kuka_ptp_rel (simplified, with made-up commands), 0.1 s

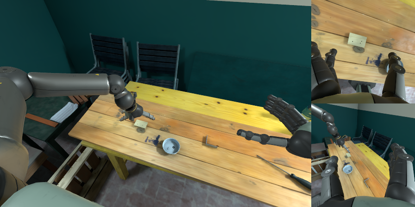R joints -8 53 21 136 -46 10 148, 483 -178 406, 56 81 -16, 82 -53 21, 126, tips 0 -75 145, 23 74 147, 0 74 147, -23 74 147. L joints 86 56 -104 108 -56 -23 -122, 574 273 125, 38 -5 -92, 17 -98 12, 126, tips 0 76 145, 23 -103 129, 0 -74 147, -23 -103 129. Torso joints 787. Camera 131 26 736, 67 23 -71, 32 -95 0

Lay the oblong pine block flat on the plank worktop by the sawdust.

R: PTP_REL {A1 0.13, A2 0.09, A3 0.07, A4 0.06, A5 -0.03, A6 0.01, A7 0.23}
L: PTP_REL {A1 0.97, A2 -0.01, A3 -1.00, A4 0.27, A5 -0.30, A6 -0.67, A7 -1.97}
SET_torso({t1 -1.2})
